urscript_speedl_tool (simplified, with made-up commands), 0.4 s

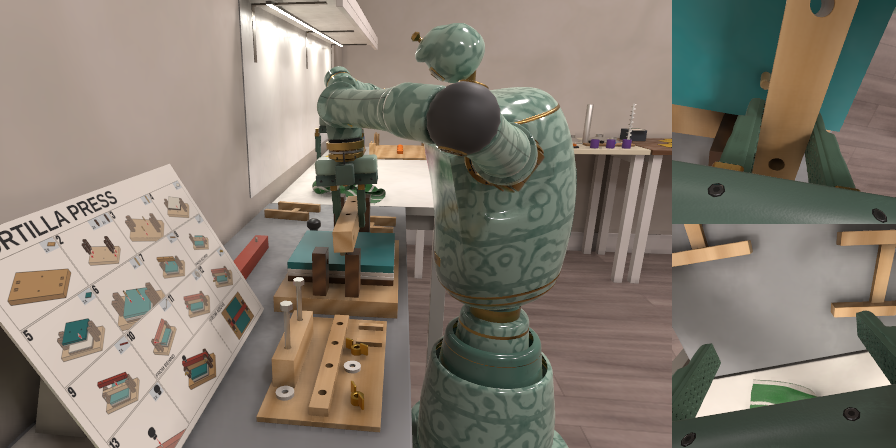R 8 216 1396, -1 100 0, -99 -1 11, 110. L 26 255 872, 7 100 -1, 99 -7 -12, 32. Base. Camera 397, 0 29 96, 100 1 0

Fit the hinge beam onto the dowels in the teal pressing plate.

right: speedl(in_tool([0.000, 0.000, 0.000, 0.00, 0.00, 0.00]), a=5)
right: rq_move(1)
left: speedl(in_tool([0.061, -0.040, 0.031, -0.17, 0.00, 0.00]), a=5)
left: rq_move(206)
set_base([0.000, 0.000, 0.000])
